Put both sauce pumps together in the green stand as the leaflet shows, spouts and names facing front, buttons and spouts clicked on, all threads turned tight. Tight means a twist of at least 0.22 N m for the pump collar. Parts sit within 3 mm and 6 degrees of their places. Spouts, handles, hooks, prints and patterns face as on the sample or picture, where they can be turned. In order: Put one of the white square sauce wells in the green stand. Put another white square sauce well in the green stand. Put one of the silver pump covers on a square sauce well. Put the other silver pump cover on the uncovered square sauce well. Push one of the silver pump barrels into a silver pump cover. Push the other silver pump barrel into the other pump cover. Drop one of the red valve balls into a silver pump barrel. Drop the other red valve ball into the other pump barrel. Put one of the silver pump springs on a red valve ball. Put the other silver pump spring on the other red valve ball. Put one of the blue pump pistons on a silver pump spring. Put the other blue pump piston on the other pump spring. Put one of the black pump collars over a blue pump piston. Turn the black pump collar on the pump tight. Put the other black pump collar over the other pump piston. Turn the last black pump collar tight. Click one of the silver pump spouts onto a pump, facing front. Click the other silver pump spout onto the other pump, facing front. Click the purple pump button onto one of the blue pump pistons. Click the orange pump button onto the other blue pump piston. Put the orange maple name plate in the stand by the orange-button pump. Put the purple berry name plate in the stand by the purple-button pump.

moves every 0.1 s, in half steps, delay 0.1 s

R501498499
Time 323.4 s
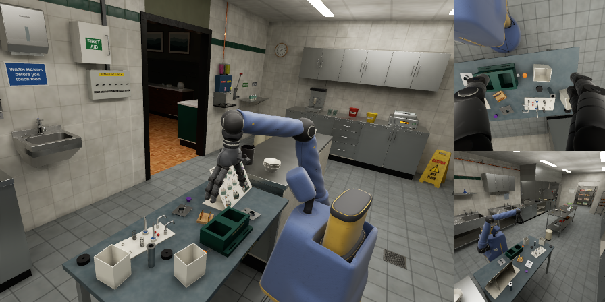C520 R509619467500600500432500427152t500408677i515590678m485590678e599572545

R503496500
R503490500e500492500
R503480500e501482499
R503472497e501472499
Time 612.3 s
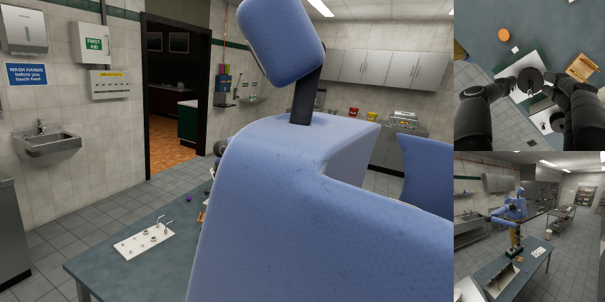C520 R502689526500600499464501593051t500464676i515536678m485537678e602567542

Rt500497500m500502500
hold
Rt500498500i500501500
R501496496
R501494496501478501500
R503494497501446501500
R501494499501420499500
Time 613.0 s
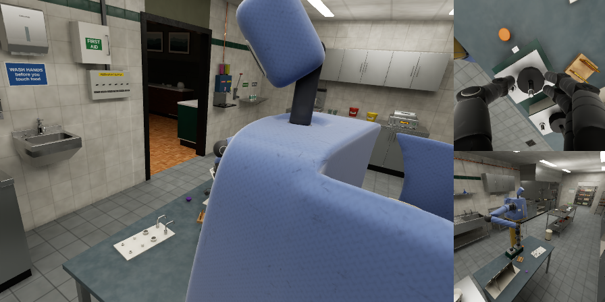C520 R502689526499600499459500591056t500460676i515539678m485539678e603567542

R501496499501408499500e499490501
R499496499500404500500
R501498499500404500500
R501498499500404500500
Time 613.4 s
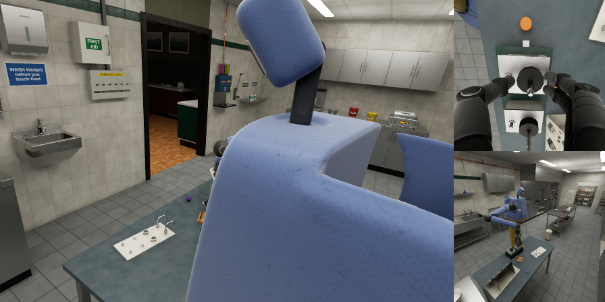C520 R502688526500600500413500549056t500460676i515539678m485539678e602565542

R501496499500404500500e500494500
R500496497500402500500
R499496499500402500500
R499498499500404500500e500496500
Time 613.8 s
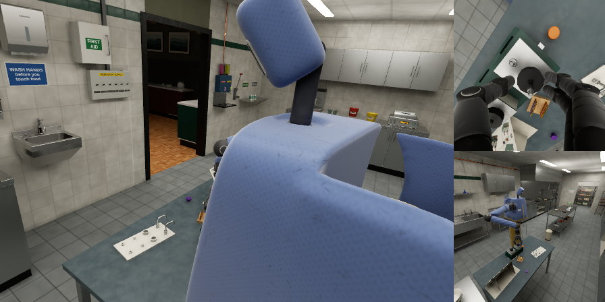C520 R503688526500600500402500481056t500460676i515539678m485539678e602564543

R499498499500404500500
R499496499501402501500e497492500
R500498497501402501500
R500496497500400500500
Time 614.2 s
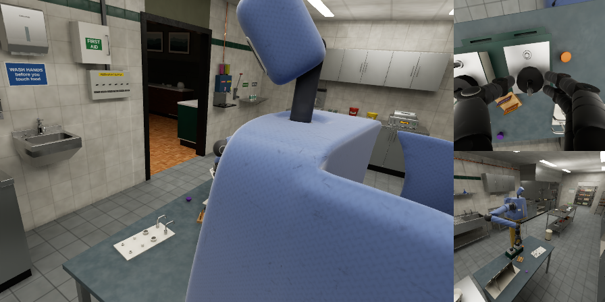C520 R502688527500600500438500422056t500460676i515539678m485539678e601563543

R497496497500400500500e496490502
R497496497500400500500
R498496496500400500500
R498496496500398500500
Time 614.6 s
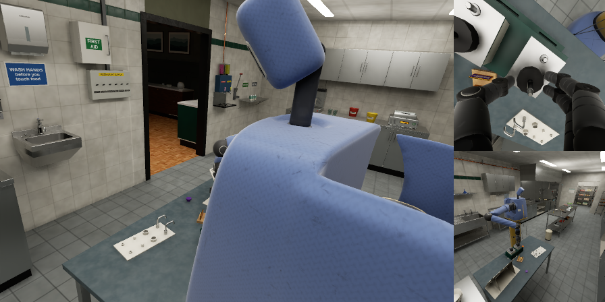C520 R502688527500600500506500400056t500460676i515539678m485539678e600561543

R500498494501400501500e496496499
R500498494501400501500
R498498496500400500500e499490501
R500498494500400500500
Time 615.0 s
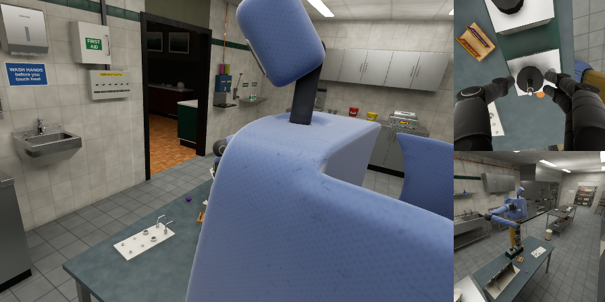C520 R502688527500600500571500430056t500460676i515539678m485539678e600560543

R498496496500400500500
R501496496500398500500e500492500
R501496496500400500500
R501496496501400501500
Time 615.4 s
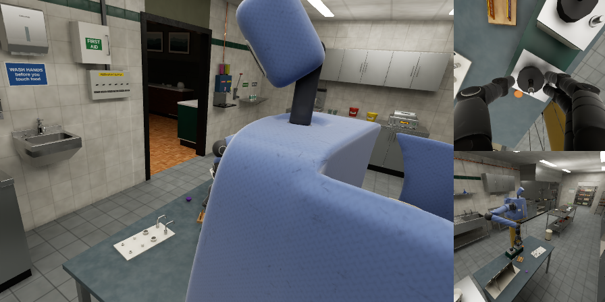C520 R502688526500600500600500496056t500460676i515539678m485539678e598559543

R501498496501400501500e503496500
R501498496500400500500
R501496496500400500500
R501498496500402500500e500492500
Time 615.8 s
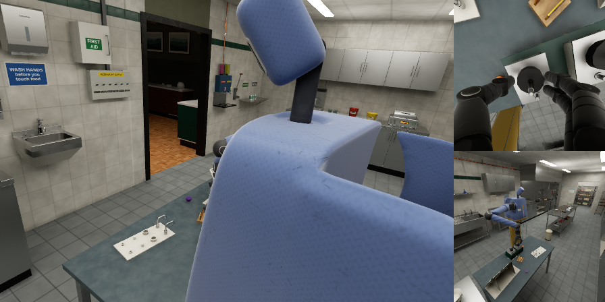C520 R502688526500600500577500564056t500460676i515539678m485539678e598557544

R503496497500406500500
R503496497500410500500
R501498496500426500500
R500498497500460500500
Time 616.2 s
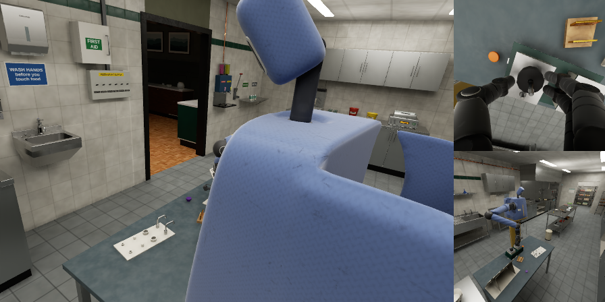C520 R502688526500600500519500598056t500460676i515539678m485539678e598555544

R500498497500488500500
hold
hold
Rt500504500i500495500m500495500
hold
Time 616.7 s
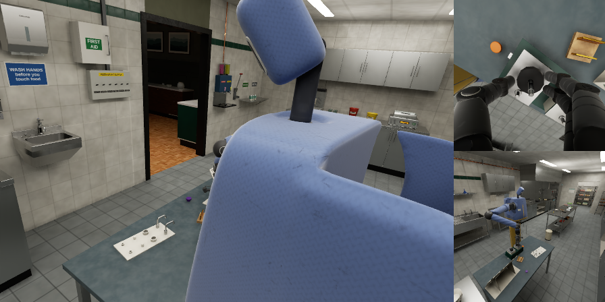C520 R502689526500600500501500600056t500460676i515539678m485539678e598555544

Rt500504500m500495500
Rt500504500i500501500m500495500
Rt500504500i500501500m500495500
Ri500496499m500496499
Rt500510497i500491498m500491497
Rt500516495i500486497m500486496
Rt500517495
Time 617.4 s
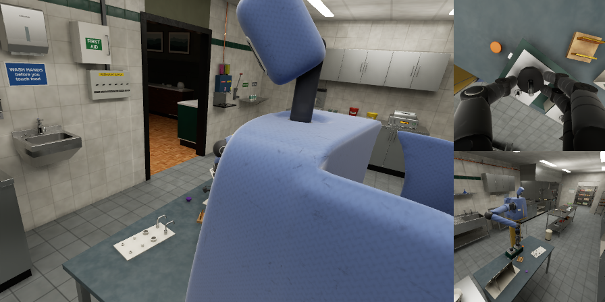C520 R502689526500600500501500600045t500466676i515534677m485533678e598555544

Rt500517495i500486497m500486496
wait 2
R498496496500512500500
R498496496500544500500
R498496496500574500500
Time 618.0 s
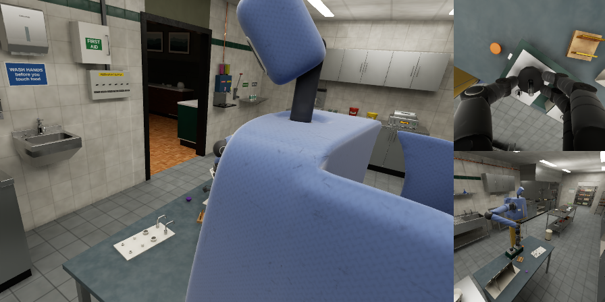C520 R502689526500600499508501600044t500467676i515533677m485532678e598556544

R500498497500590500500e503508500
R499498499501594499500
R499496499501598499500
R499498499501600501500
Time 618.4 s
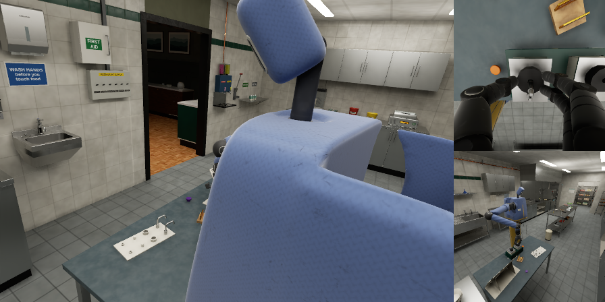C520 R502689526500600500567500575044t500467676i515533677m485532678e598557544

R499498499501600501500e508506500
R500496497500600500500
R499498499500602500500
R499498499500602500500
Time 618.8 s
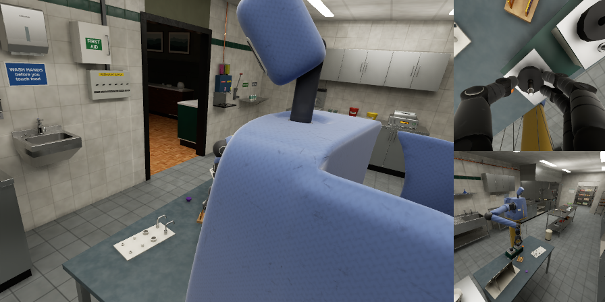C520 R502689526499600500599501511044t500467676i515533678m485532678e599559543

R501496499501600499500e500506500
R501498499500600500500
R501498499500600500500
R501496499500600500500e504508498
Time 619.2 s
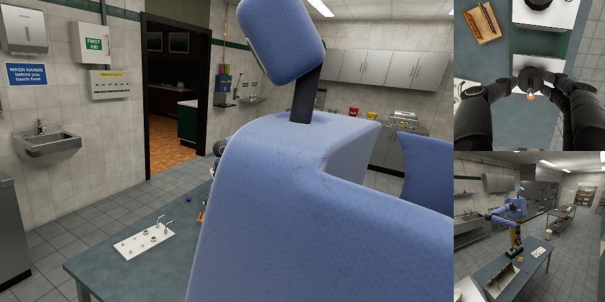C520 R502689527499600500581501441044t500467676i515533677m485532677e599561543

R501498499500600500500
R500498497500602500500
R503498497499602499500e506504500
R503498497500600500500
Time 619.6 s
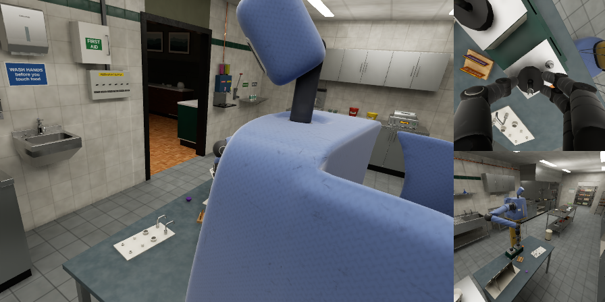C520 R502689527500600500520500402044t500467676i515533677m485532677e600563543

R501496496500600500500
R501498496500600500500
R501498496500600500500e504506498
R501498496500600500500
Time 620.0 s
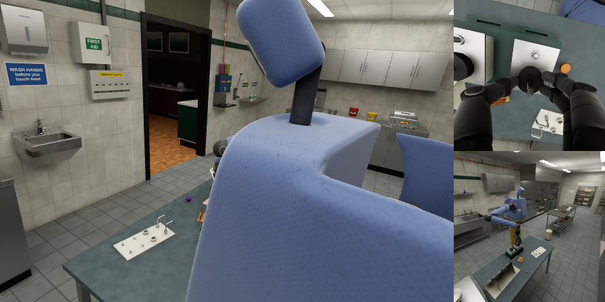C520 R502689527500600500450500414044t500467676i515533677m485532677e601564543

R501498496500598500500
R501498496500596500500e510510498
R501498496499596501500
R500496494500598500500e507506498
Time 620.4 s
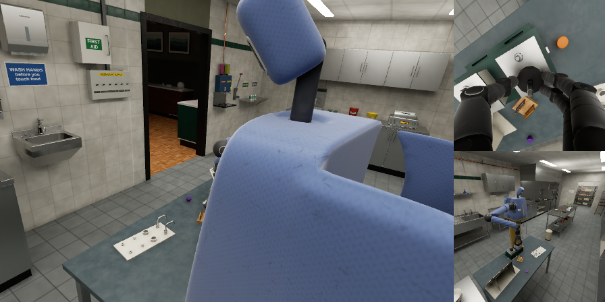C520 R503689527500600500405500468044t500466676i515533677m485532677e601565543

R500498494500596500500
R500498494500596500500
R500496494501596501500e507504498
R500498494501596501500
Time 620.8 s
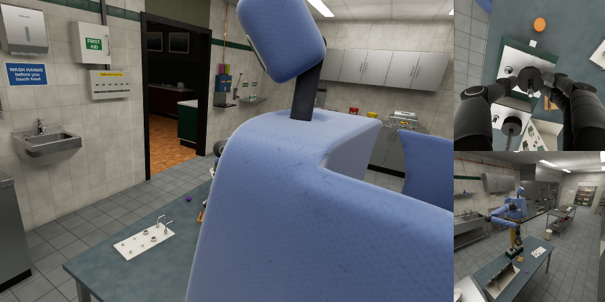C520 R503689526500600500407500537043t500467676i515533678m485532677e602567542

R500498494500596500500
R498498496500592500500
R498498496500582500500e506500500
R500498497500552500500
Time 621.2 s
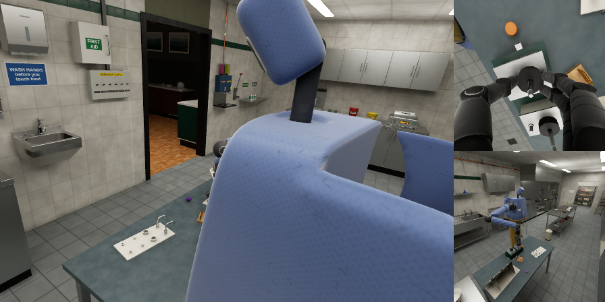C520 R502689526500600500451500587043t500467676i515533678m485532677e602568542

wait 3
Rt500509498i500493499m500494499
Rt500501500i500499500m500500501
Rt500499500i500501500m500501500
Rt500498500i500503500m500503500
Rt500497500i500504500m500504500
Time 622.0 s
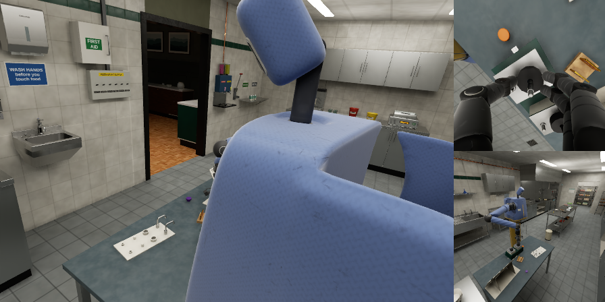C520 R502689526500600499464500593048t500464676i515535678m485534678e602567542

Rt500497500m500504500
hold
Rt500498500m500502500
Ri500501500m500502500
hold
R500494497t500499500
hold
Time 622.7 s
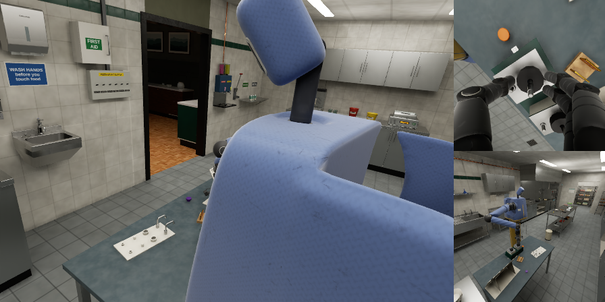C520 R502689526500600500464500593055t500461676i515538678m485539678e602567542

R501492496501484501500
R501492496501452501500
R500494497500424500500
R500496500500410500500
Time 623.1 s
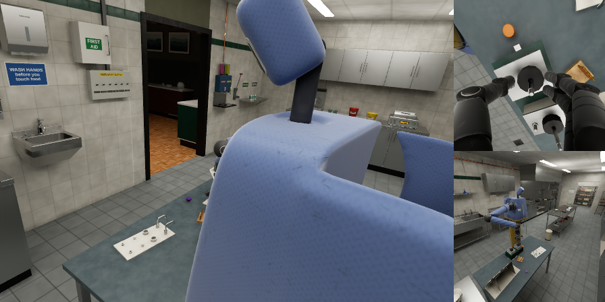C520 R503688526499600500444500583056t500460676i515538678m485539678e603567542

R500496500500404500500e500492500
R501496499500400500500
R500496497500400500500
R503498497500400500500e500494500
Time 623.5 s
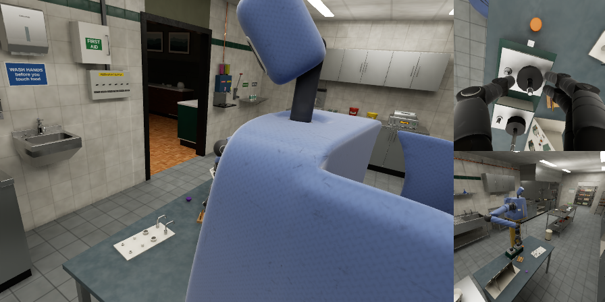C520 R502688526500600499404500527056t500460676i515538678m485539678e603566542

R501498499501400501500
R499498499501400501500
R499498499500402500500
R499498499500400500500e492496500
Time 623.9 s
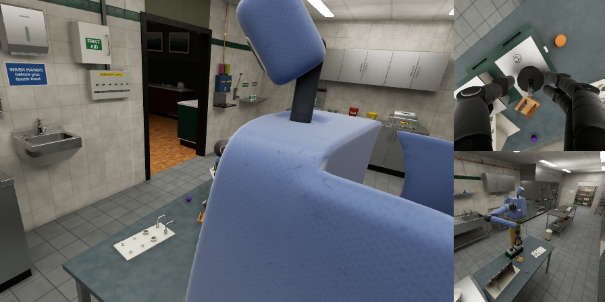C520 R503688527499600500410499456056t500460676i515538678m485539678e603565542

R497502497500400500500
R497504497501400501500
R500504497500402500500e496494502
R501504496501402499500
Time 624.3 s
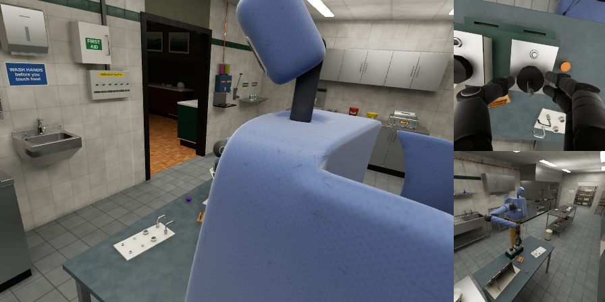C520 R502689527499600499462499407056t500460676i515538678m485539678e601564543

R498502496501406501500
R498502496500416500500
R500500497500442500500e494496500
hold
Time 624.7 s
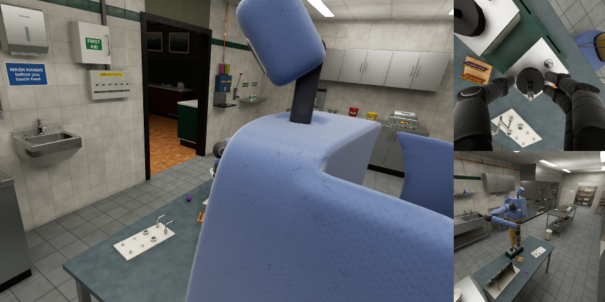C520 R502691527500600499525499403056t500460676i515538678m485539678e600563543

R500498497501494501500
hold
hold
R500496497
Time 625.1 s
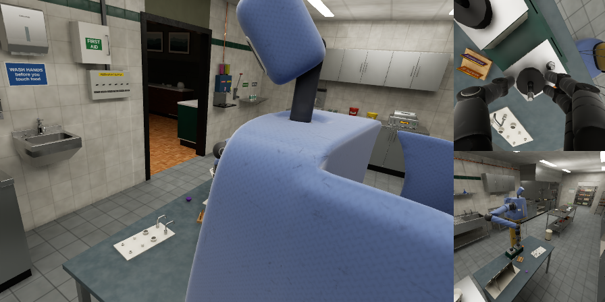C520 R502691527500600500531500405056t500460676i515538678m485539678e600563543

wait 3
R500496497
hold
hold
Rt500501500i500499500m500499500
Rt500504500i500495500m500495500
hold
Rt500504500i500501500m500495500
Rt500504500i500501500m500501500
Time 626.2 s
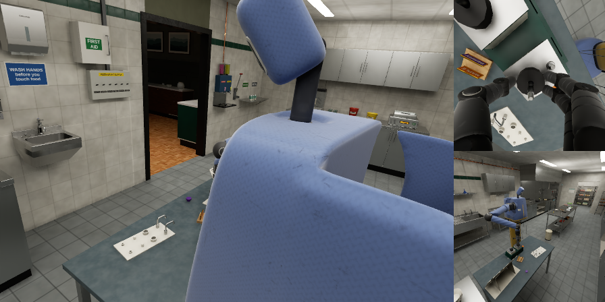C520 R502691527500600500531500405051t500463676i515536678m485536678e600563543

Rt500507499i500493499m500494499
Rt500519494i500483496m500484496
Rt500530489i500474493m500473492
Rt500531487i500474492m500473491
Rt500532488i500473492m500472492
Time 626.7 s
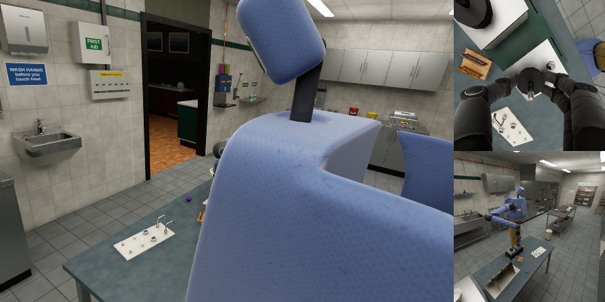C520 R502691527500600500531500405045t500467676i515535678m485534678e600563543

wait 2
R500496497500502500500
R500496497500530500500
R501496496500566500500
R501496496500590500500
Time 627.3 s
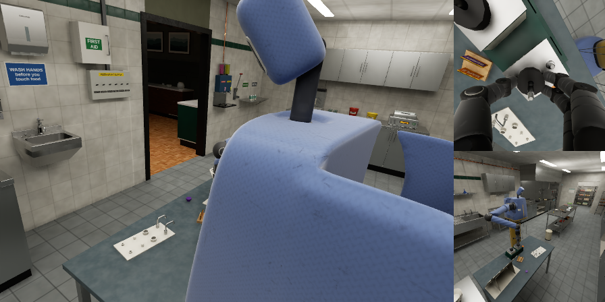C520 R502691527500600500523500403045t500467676i515535678m485533678e600563543

R501496496500598500500e507506498
R503496497500598500500
R501496496500598500500
R501496496500592500500e504504498
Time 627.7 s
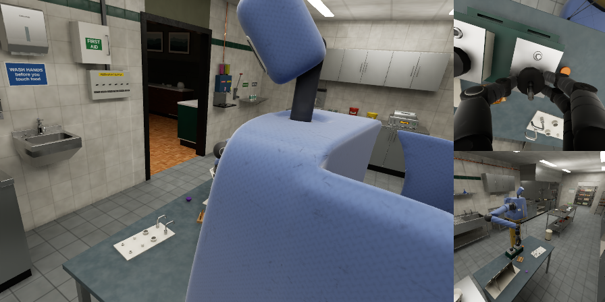C520 R502691527500600500457499410045t500467676i515535678m485533678e601564543

R501496496500570500500
R500496497500546500500
R500496497500536500500
R500496497500534500500
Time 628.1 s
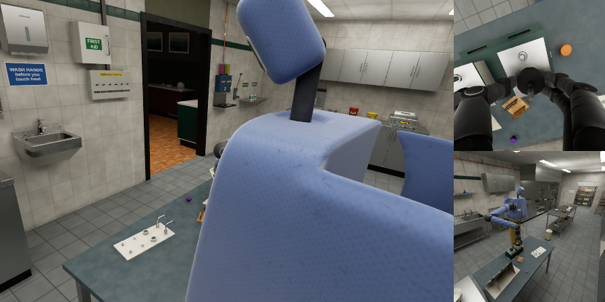C520 R502691527499600500418499443045t500467676i515535678m485533678e602565543

R501496496500532500500
R501496496500532500500
R501496496500534500500
R500496497500534500500
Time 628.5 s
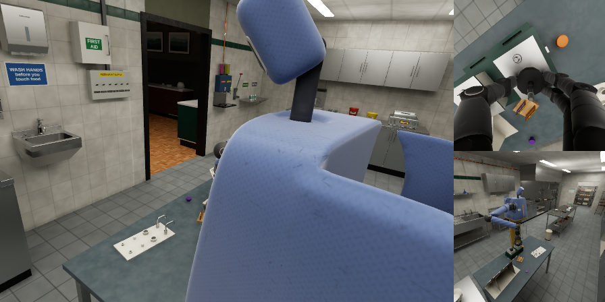C520 R503691527499600500406499465045t500467676i515535678m485533678e602566542

R500496497500534500500
R498496496500532500500
R498496496500524500500e500498500
R498496496500518500500
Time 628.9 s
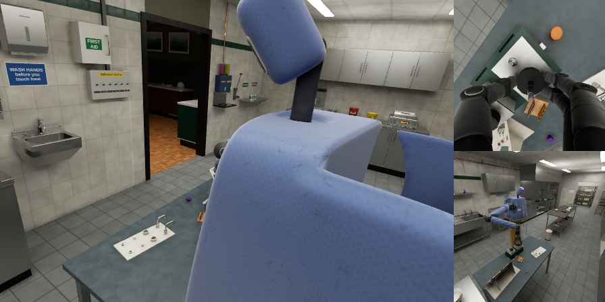C520 R503691527499600500401499487045t500466676i515534678m485533678e602567542

R500496497500494500500
hold
hold
hold
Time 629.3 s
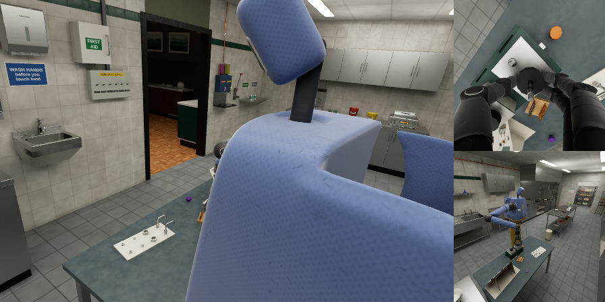C520 R503691527499600500401499486045t500466676i515534678m485533678e602566542

hold
Rt500517495i500486497m500486496
Rt500499500i500499500m500499500
Rt500499500i500501500m500501500
Rt500498500i500503500m500503500
Rt500497500i500504500m500504500
hold
Rm500503500
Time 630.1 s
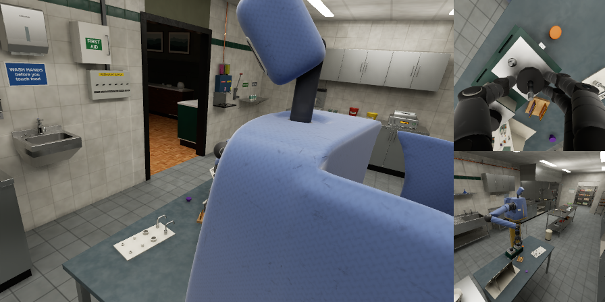C520 R503691527499600500401499488054t500462676i515539678m485537678e602566542

Rt500498500
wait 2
R500480497t500508501i500492500m500491500
R500458497t500511501i500488500m500488500
R500432497t500512500i500488500m500488500
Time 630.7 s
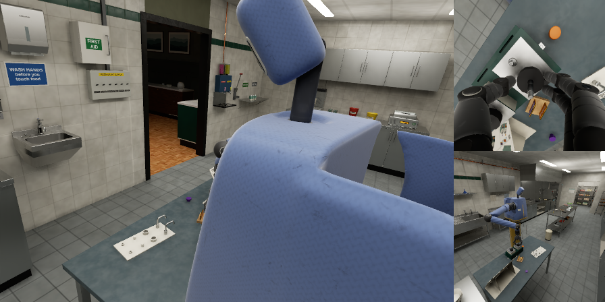C520 R503687527499600500401499488044t500466677i515533678m485532678e603565542

R497414497501502499500t500503500i500497500m500498500
R477418498501508499500t500512497i500492498m500491498e488458505
R455438502500516500500t500504500i500497500m500496500
R430482507500524500500t500503500i500496500m500496500
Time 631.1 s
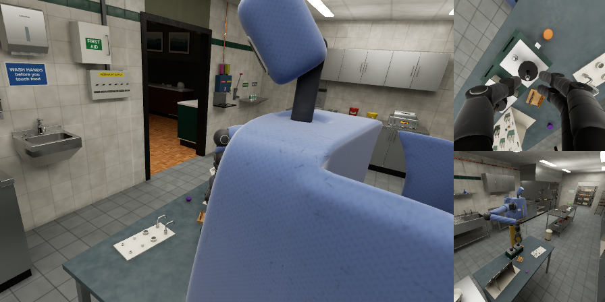C520 R500673527499600500400499491026t500476676i515525677m485524677e603560542

R414524509499530499500t500507498i500495499m500494499
R407544511501534499500t500522491i500483494m500483494
R409546512501534499500t500502500i500498500m500498500e392484513
R411544509501534501500t500490503i500505502m500506502e396484508
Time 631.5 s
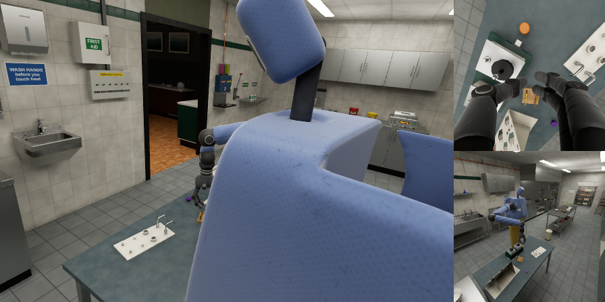C520 R482678529500600500401500514002t500490671i515515674m485513675e586561545

R408540509501534501500t500486505e407506502
R411546506501534501500
R410544510501534501500i500501501
R410546510501534501500
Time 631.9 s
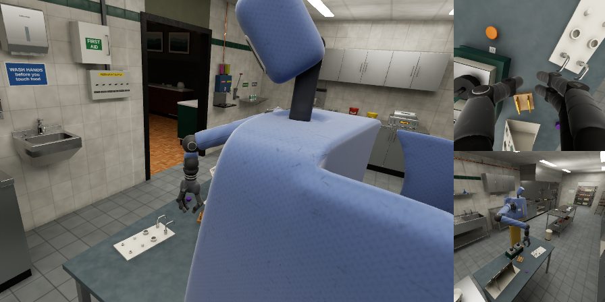C520 R463688532501600500407501538023t500476676i515522678m485522678e564561546

R410544510501534501500
R415542507503532503500e419534486
R424538507503528503500
R442528504501522501500
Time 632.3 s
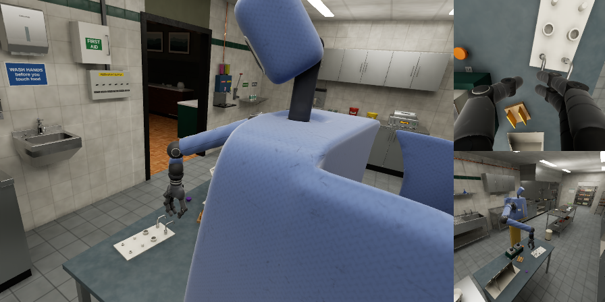C520 R444698535501600500419501559024t500476676i515522678m485522678e545568544

R463516502501514501500
R482506500
R496500499501502501500
hold
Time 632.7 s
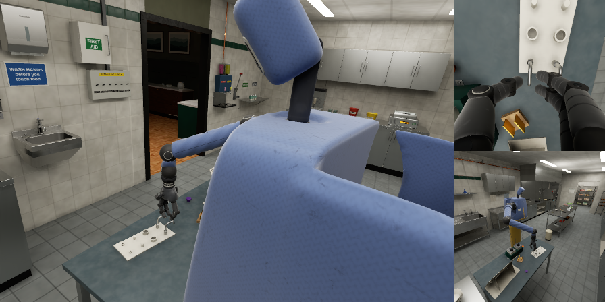C520 R437702536501600500425501566024t500476676i515522678m485522678e536572542

hold
R499510499500498500500
R499526499
R499534499500498500500
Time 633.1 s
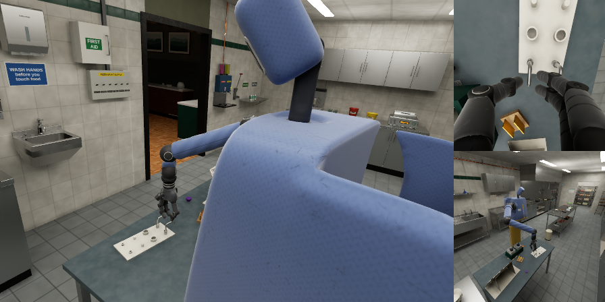C520 R437704536501600500424501565024t500476676i515522678m485522678e536573542

R498534496500498503500
R500528497
R503518497
R500506497
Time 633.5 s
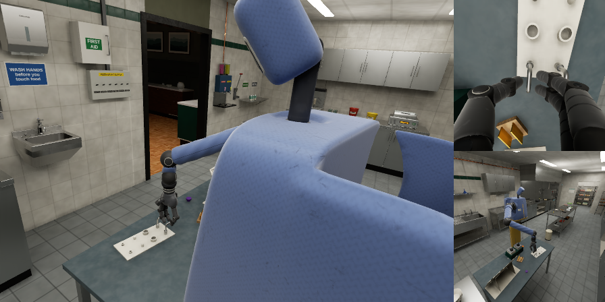C520 R437711536500600500424500565024t500476676i515522678m485522678e535578541

hold
hold
hold
Rt500504500i500495500m500496500
hold
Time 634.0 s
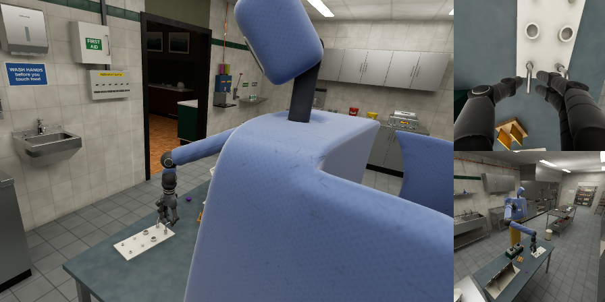C520 R437712536500600500424500565023t500476676i515522678m485522678e535578541

Rt500504500i500495500m500496500
Rt500504500i500495500m500496500
Rt500504500i500495500m500496500
Rt500504500i500494500m500496500
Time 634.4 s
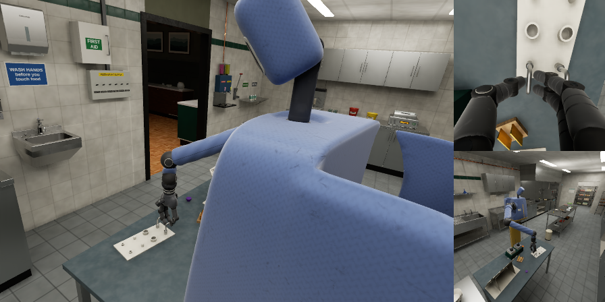C520 R437712536500600500424500565012t500482676i515516678m485517678e535578541

Rt500504500i500494500m500496500
Rt500504500i500499499m500496500
Rt500501500i500498499m500499500
Rt500508496i500492496m500494497
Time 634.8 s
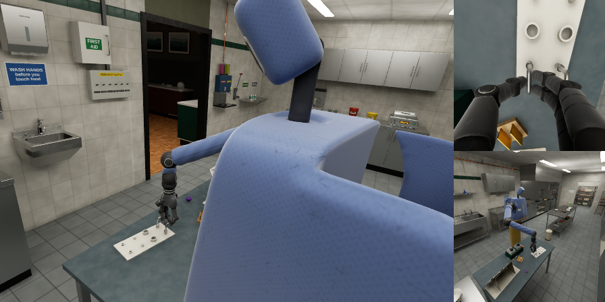C520 R437711536500600500424500565007t500484677i515513679m485514678e535578541

Rt500516492i500485494m500488494
Rt500522488i500481491m500483492
Rt500521489i500481492m500484493
hold
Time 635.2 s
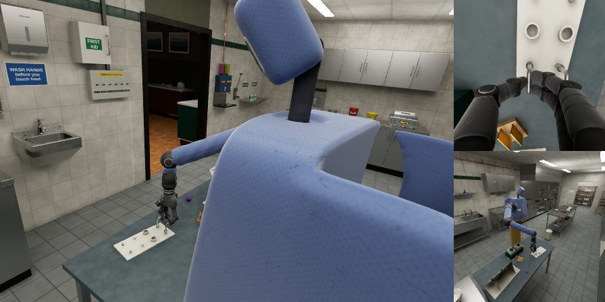C520 R437712536500600500424500565003t500486676i515512678m485512677e535578541

Rt500520490
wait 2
R500480497e494488500
R501464496
R504448493501492499500
